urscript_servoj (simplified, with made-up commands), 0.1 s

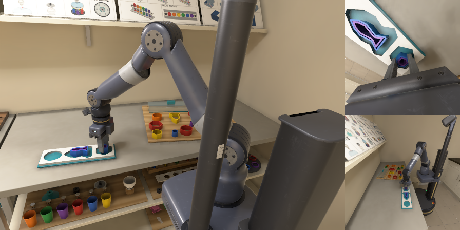R joints -43 46 82 0 52 -12, 421 333 32, 1 0 -100, 82 -58 0, 29. Torso joints 514. Base. Camera -360 388 558, 82 -37 -44, -38 -92 7
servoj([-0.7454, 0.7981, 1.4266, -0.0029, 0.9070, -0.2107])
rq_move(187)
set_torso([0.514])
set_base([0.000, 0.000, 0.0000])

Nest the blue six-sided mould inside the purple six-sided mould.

servoj([-0.7452, 0.7975, 1.4268, -0.0033, 0.9082, -0.2105])
rq_move(164)
